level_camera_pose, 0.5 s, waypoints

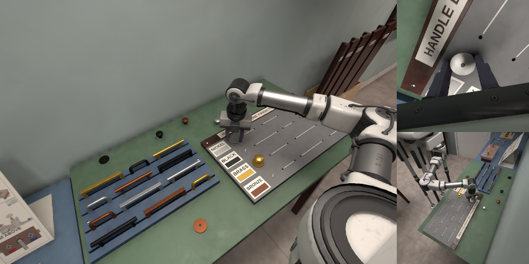R 97 577 522, 0 100 1, 98 0 -22, 41. Base. Camera 613, -6 71 70, 100 8 0
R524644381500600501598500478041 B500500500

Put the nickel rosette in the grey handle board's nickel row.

R524645381500600501598501478052
